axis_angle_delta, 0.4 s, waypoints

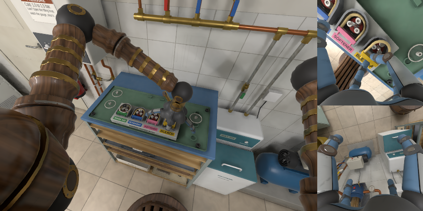R 516 -706 259, 0 0 -100, 84 54 0, 195, tips 0 -110 179, 109 0 179, 0 109 179, -109 0 179. L 524 97 84, 11 14 -98, 99 -3 11, 7, tips 0 13 179, 134 0 164, 0 -14 179, -135 0 164. Base. Camera 112 23 709, 63 21 -75, 32 -95 0

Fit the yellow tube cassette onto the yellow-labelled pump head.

right position: 0.0 0.0 0.0; rotation: -0.95 0.25 -0.18 0.1; middle: 0.0 0.0 0.0
left position: 0.0 0.4 -1.3; rotation: -1.00 0.02 0.01 4.7; gripper: 0.0; thumb: 0.0 -2.0 -1.2; index: 0.0 0.0 0.0; middle: 0.0 2.9 -1.9; ring: 0.1 0.0 0.1
base: 0.0 0.0 0.0
